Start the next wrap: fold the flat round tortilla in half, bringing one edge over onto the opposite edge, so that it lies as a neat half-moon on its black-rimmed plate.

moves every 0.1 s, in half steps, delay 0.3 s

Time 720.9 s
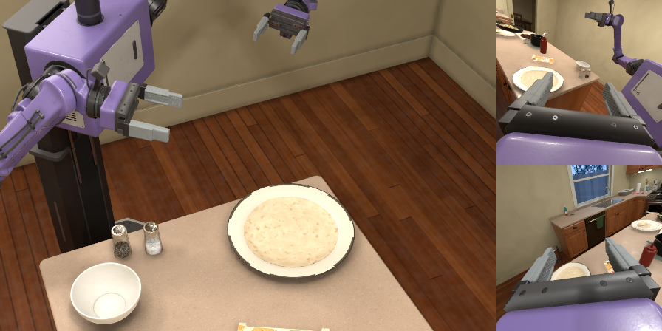C544 R462715511598514483483499402094e349766515 L514755634460507409409488539094e475730739

hold
R507506500500502504500
R522514499501502510500
R540530500502504520500
R556544497502506527500
R570560497502510534500
R578574497500512540500
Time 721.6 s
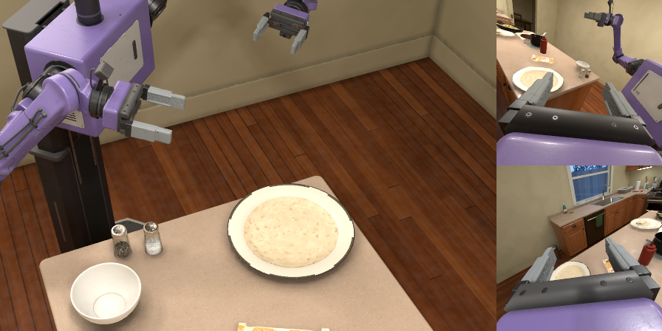C544 R464716510597517482482499402094e350765515 L514755634460507409409488539094e476730739

R582586497501512543500
R582596497501512543460
R579604498501512543460
R575608498501512543460
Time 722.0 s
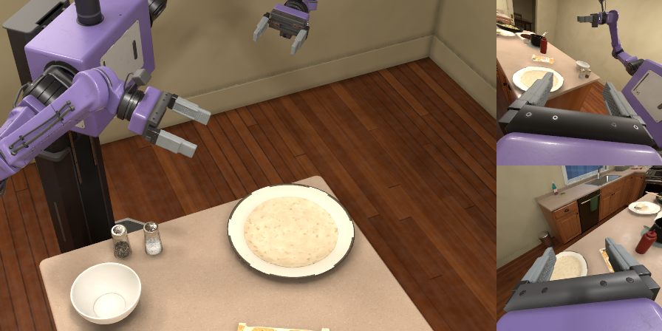C544 R476726510590537477477495403094e357755512 L514755634460507409409488539094e476730739

R570612497501512543466
R568614498501512543500
R565616498501510543500
R560616498502510542500
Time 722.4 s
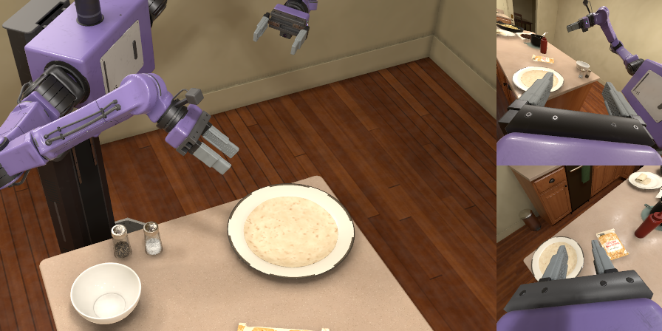C544 R490744509576559472472490404033e370744511 L514755634460507409409488539094e475730739

R556618497502510542500
R553620498502512542500
R549620498501512543500
R545622500501512543500
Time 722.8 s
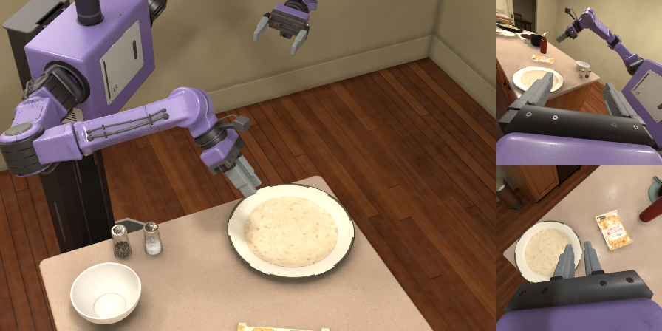C544 R501764509556576468470483406022e386736512 L514755634460507409409488539094e475730739

R538618500501510543500
R533616500501510543500
R526612500501512543500
R522608499501512543500
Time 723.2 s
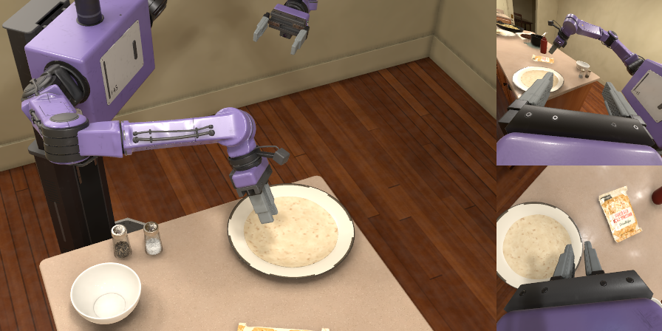C544 R510785509532588466469476408022e406734518 L514755634460507409409488539094e476730739

R516596501500512540500
R509582501501510536500
R505568503502506527500
R502556501499504516500
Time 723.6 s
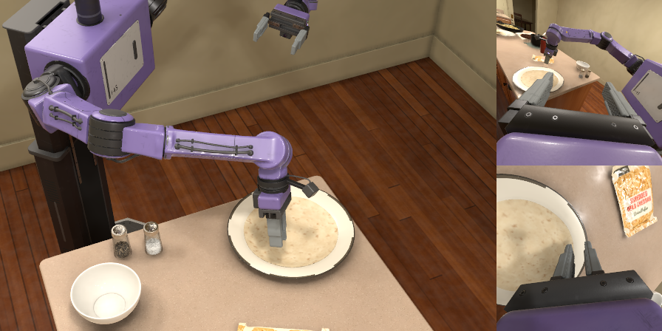C544 R514805508505594465470468410022e426740529 L514755634460507409409488539094e475730739

R500540500
R501522498499500502500
hold
R500502500
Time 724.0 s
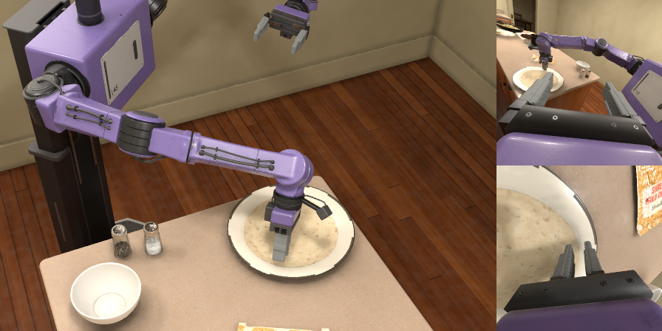C544 R515817509489593466471464411022e439751541 L514755634460507409409488539094e476730739

hold
hold
hold
R500502500
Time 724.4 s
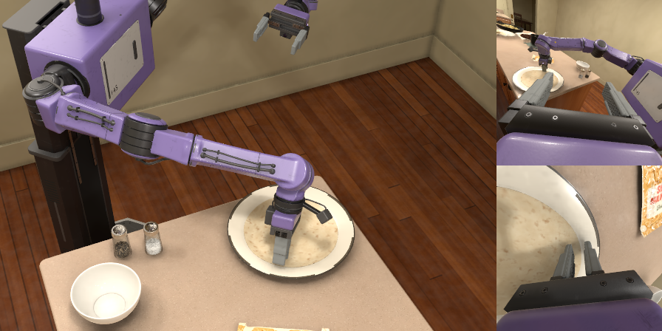C544 R515819509489593466472464411022e440753542 L514755634460507409409488539094e476730739

R500506500
R500512500
R501514498
R501514498
R500514500
R500514500
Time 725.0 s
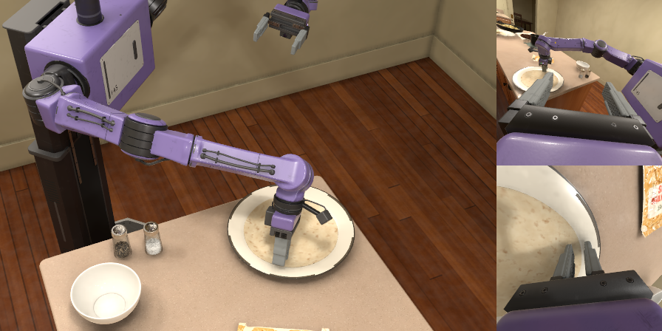C544 R515820509489593466472464411022e440753542 L514755634460507409409488539094e476730739

R500514500
R500500500
hold
hold
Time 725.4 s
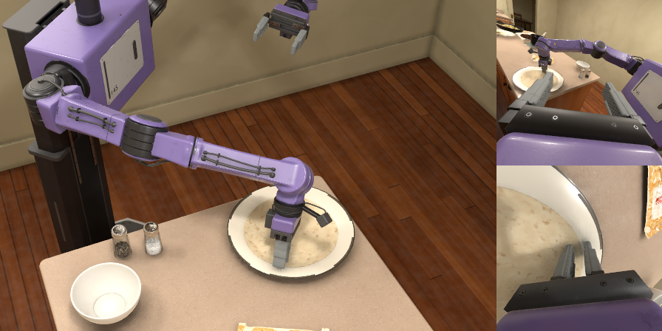C544 R516822509489593466472464411021e441755542 L514755634460507409409488539094e476730739

hold
R498500499
hold
hold
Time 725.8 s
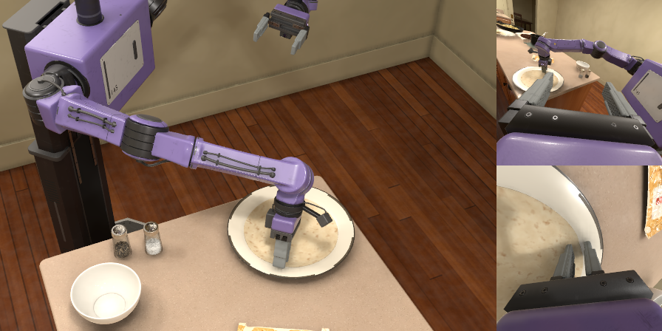C544 R516821509489593466472464411022e441755542 L514755634460507409409488539094e476730739

R499502497
R497502493
R496500488
R495498485
R495496482
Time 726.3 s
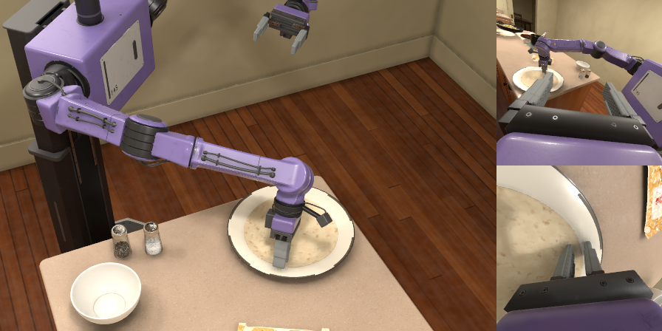C544 R516821509489593466472464411022e441755542 L514755634460507409409488539094e476730739

R495498485507502497500
R496500491519502493500
R498502496527500491500
R498504499528500489500
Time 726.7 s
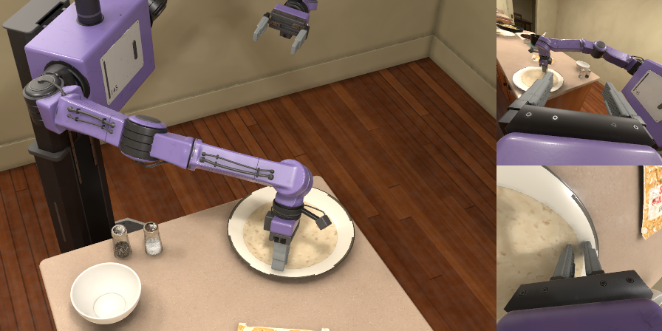C544 R515821506489593466472464411022e440755541 L514755634460507409409488539094e476730739

R501504503521500492500
R502504508512500496500
R504506512506500499500
R505506518
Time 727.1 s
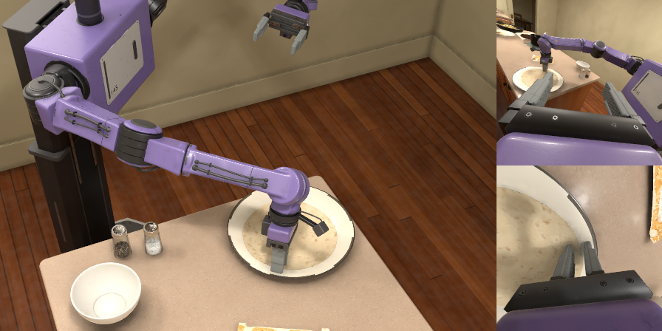C544 R515821506494598480470479407022e438755538 L514755634460507409409488539094e476730739

R505506518
hold
hold
hold
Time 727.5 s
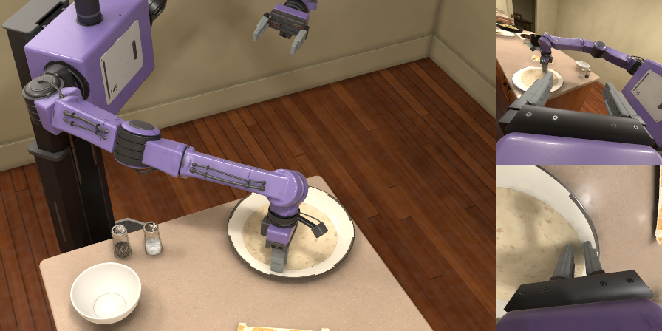C544 R515821507495598483469482407023e437755537 L514755634460507409409488539094e476730738

hold
R502502501500500500493
R502502504
R502504504502498501500
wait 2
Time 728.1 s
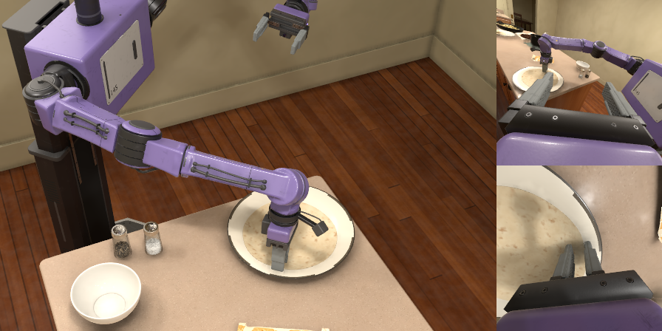C544 R515821508495598483469482407022e437755538 L514755634460507409409488539094e475730739

hold
R502502504500500500493
R502498504
R502496504500500500491
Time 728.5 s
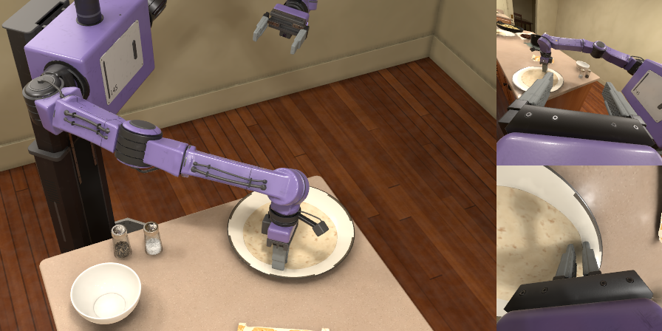C544 R515821508495598483470482406016e438755538 L514755634460507409409488539094e475730739

R501494503
R499496502
hold
R500494500
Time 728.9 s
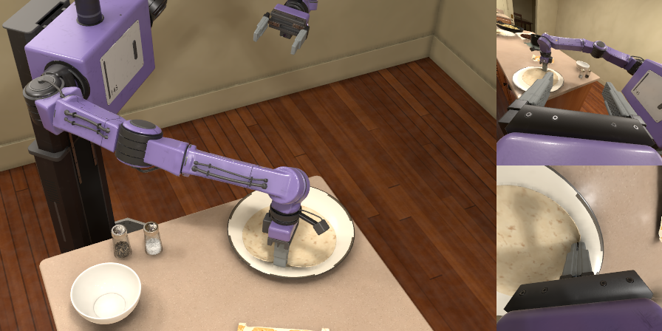C544 R516821508495598483470482406002e438755538 L514755634460507409409488539094e476730739

R501486503
R501478506
R502470508
R502474508
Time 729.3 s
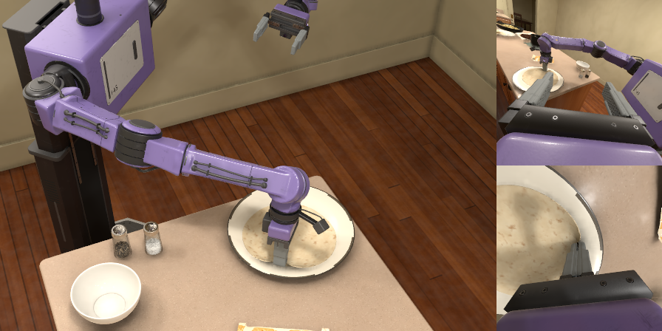C544 R515820508495598483470482406002e438755538 L514755634460507409409488539094e476730739

R501482506
hold
hold
hold
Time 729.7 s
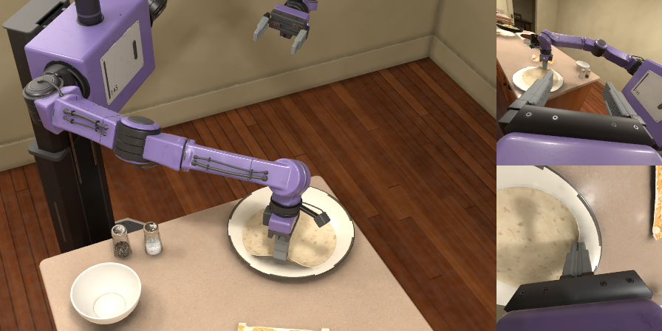C544 R516816510495598483470482406002e437752538 L514755634460507409409488539094e476730738

R504482509503500499500
R508464524504500500500
R516446546507500500500
R521440565508500498500
R525448580508500498500
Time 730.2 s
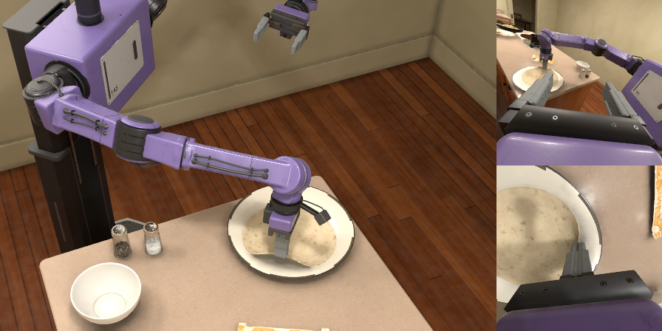C544 R516814511495599484470483406002e437752538 L514755634460507409409488539094e476730739

R528462591508500498500
R529482596508500498500
R532498598509500496500
R532516598509500496500
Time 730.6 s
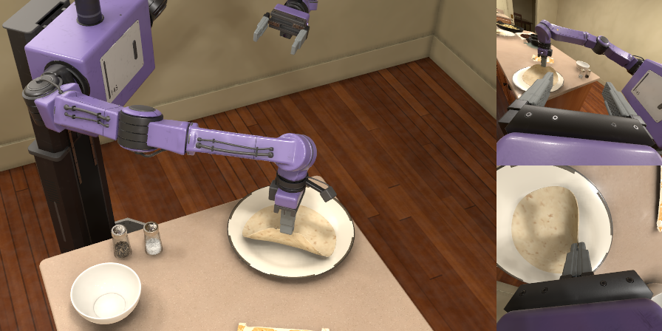C544 R520805522496599488470488406002e439747541 L514755634460507409409488539094e476730739

R531534593509500496500
R526554583508500498500
R523566572509500496500
R516572553
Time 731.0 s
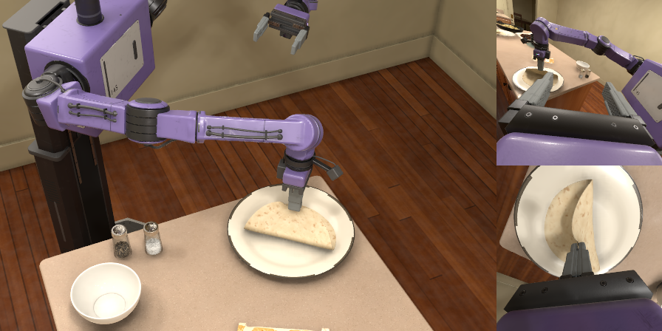C544 R525805538498600493469493405002e442747547 L514755634460507409409488539094e476730739

R511566535507500497500
R506554520507500497500
R502540508
R501524503
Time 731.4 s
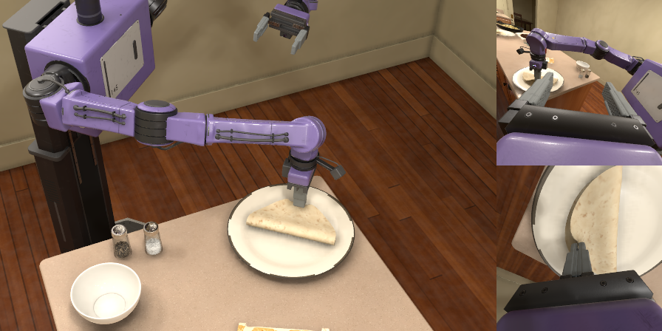C544 R529816550499600498469497405002e446753552 L514755634460507409409488539094e476730739

hold
hold
hold
R500500500500500500514
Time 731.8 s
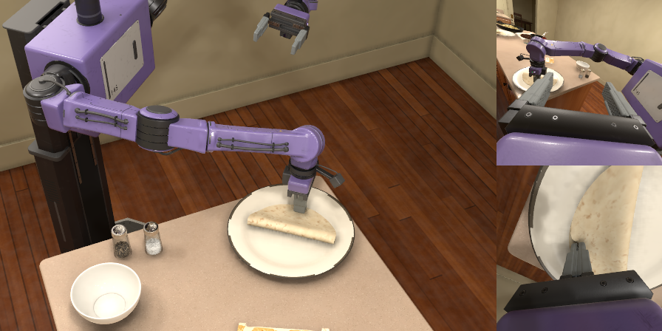C544 R529822552500600500469500405002e446757553 L514755634460507409409488539094e476730739

hold
hold
hold
hold
R498494499
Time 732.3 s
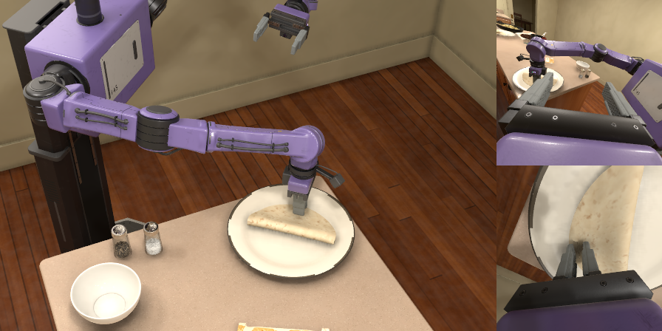C544 R530823552500600500469500405016e446757553 L514755634460507409409488539094e476730739

R499484497
R499462494500500496500
R496440491498500492540
R491418477497500486540
R485406464495500482540
R476402447492500479540
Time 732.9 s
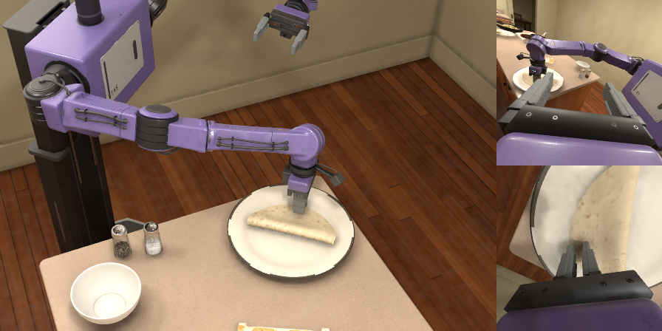C544 R529820552500600500469500405016e446756552 L514755634460507409409488539094e476730739

R470406436492500476537
R463416424491500473500
R460424418492500471500
R457434411492500471500
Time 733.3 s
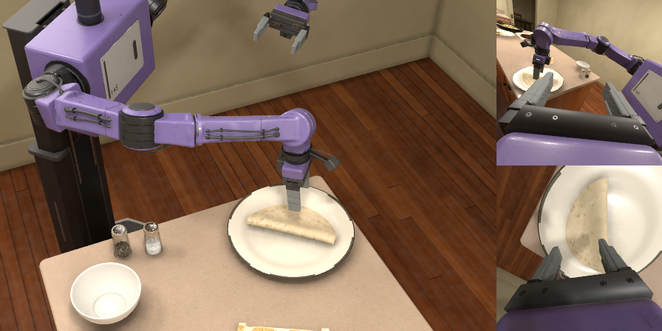C544 R528805546510599497469500405086e438746541 L514755634460507409409488539094e476730739

R454442407491500473500
R459454415492500476500
R467466429493500481500
R478480456
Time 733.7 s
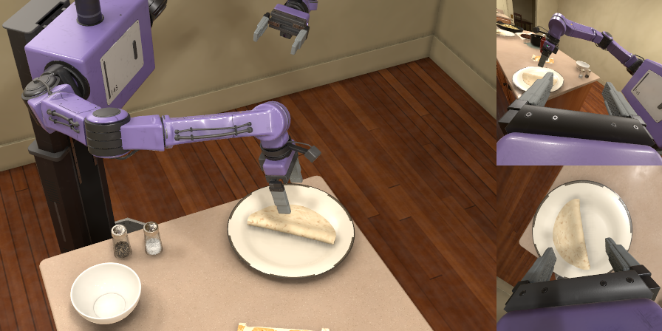C544 R521792533527596492469500405094e423739527 L514755634460507409409488539094e476730738

R491488477499500494500
R497496493
hold
hold
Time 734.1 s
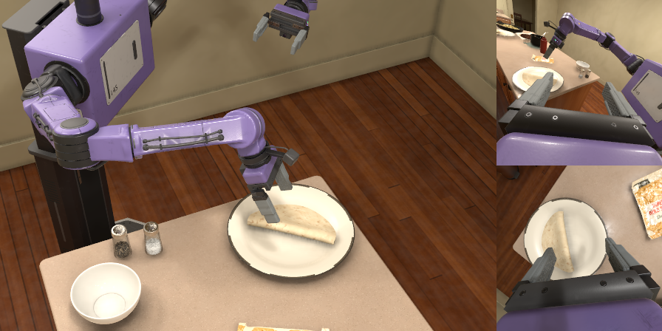C544 R515785520538592488469500405094e410738519 L514755634460507409409488539094e476730739

hold
hold
hold
hold
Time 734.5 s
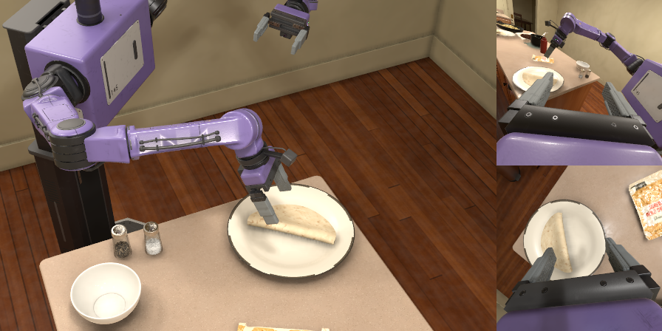C544 R514784519539591488470501405094e409738518 L514755634460507409409488539094e476730739

hold
hold
hold
hold
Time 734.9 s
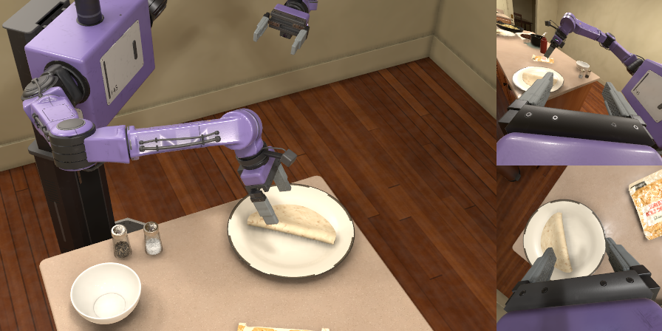C544 R514784519539591488469501405094e409738518 L514755634460507409409488539094e476730739

hold
hold
hold
hold
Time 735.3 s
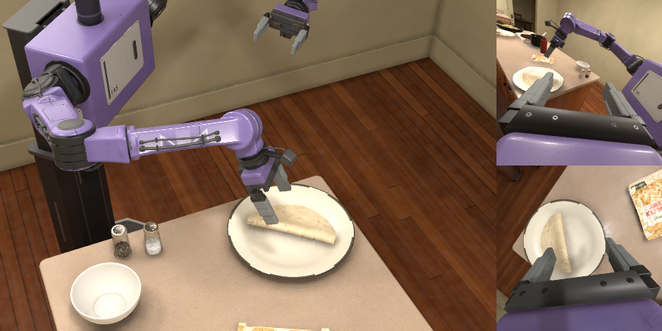C544 R514784519539591488469501405094e409738518 L514755634460507409409488539094e476730739

done
